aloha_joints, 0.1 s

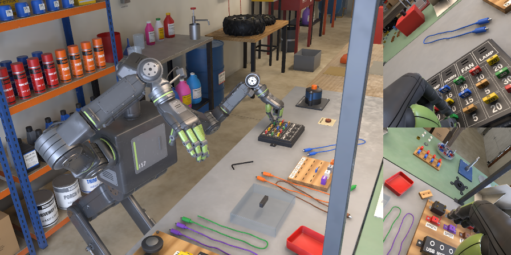R joints 136 38 -84 97 -81 101 -120, 420 -144 1184, 0 0 -100, 100 0 0, 96, tips 15 -12 123, 21 106 124, 4 106 125, -13 107 122, -28 104 102. L joints -23 54 78 99 66 -100 -17, 239 648 905, 3 2 -100, -96 -26 -4, 0, tips 15 -41 123, 16 -54 126, 7 -45 63, -10 -43 56, -22 -42 51. Torso joints 290. Base. Camera 1031 -796 1676, -61 67 -44, 76 65 -5
[-0.401, 0.945, 1.369, 1.735, 1.157, -1.746, -0.293, 0.00, 0.015, -0.041, 0.123, 0.016, -0.054, 0.126, 0.007, -0.045, 0.063, -0.010, -0.043, 0.056, -0.022, -0.042, 0.051, 2.374, 0.657, -1.468, 1.686, -1.422, 1.754, -2.093, 1.00, 0.015, -0.012, 0.123, 0.021, 0.106, 0.124, 0.004, 0.106, 0.125, -0.013, 0.107, 0.122, -0.028, 0.104, 0.102, 0.290, 0.000, 0.000, 0.000]

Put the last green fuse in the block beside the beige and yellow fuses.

[-0.405, 0.930, 1.359, 1.730, 1.150, -1.744, -0.302, 0.00, 0.019, -0.072, 0.107, 0.023, -0.020, 0.106, 0.007, -0.045, 0.063, -0.010, -0.043, 0.056, -0.021, -0.042, 0.050, 2.375, 0.654, -1.468, 1.683, -1.422, 1.755, -2.092, 1.00, 0.015, -0.012, 0.123, 0.021, 0.106, 0.124, 0.004, 0.106, 0.125, -0.013, 0.107, 0.122, -0.028, 0.104, 0.102, 0.289, 0.000, 0.000, 0.000]
